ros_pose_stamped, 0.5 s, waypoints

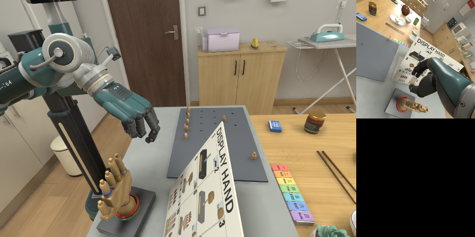R 402 -489 245, 1 2 -100, 92 -39 0, 26, tips 15 26 124, 24 67 125, 6 68 125, -10 40 66, -21 39 60. Base. Camera 498 -838 513, -1 83 -55, 100 -5 -9
pose: {position: {x: 0.4024, y: -0.4893, z: 0.2450}, orientation: {x: -0.832, y: -0.554, z: -0.008, w: 0.005}}
gripper: {position: 0.0261}
thumb: {thumb_x: 0.0148, thumb_y: 0.0264, thumb_z: 0.1240}
index: {index_x: 0.0239, index_y: 0.0672, index_z: 0.1252}
middle: {middle_x: 0.0062, middle_y: 0.0677, middle_z: 0.1249}
ring: {ring_x: -0.0097, ring_y: 0.0402, ring_z: 0.0657}
little: {little_x: -0.0209, little_y: 0.0389, little_z: 0.0596}
base: {forward: 0.0000, left: 0.0000, turn_left: 0.000}

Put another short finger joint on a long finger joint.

pose: {position: {x: 0.5651, y: -0.4143, z: 0.1703}, orientation: {x: -0.847, y: -0.531, z: -0.002, w: 0.001}}
gripper: {position: 0.0264}
thumb: {thumb_x: 0.0150, thumb_y: 0.0263, thumb_z: 0.1240}
index: {index_x: 0.0239, index_y: 0.0677, index_z: 0.1252}
ring: {ring_x: -0.0098, ring_y: 0.0402, ring_z: 0.0656}
little: {little_x: -0.0207, little_y: 0.0388, little_z: 0.0597}
base: {forward: -0.0001, left: 0.0002, turn_left: 0.000}
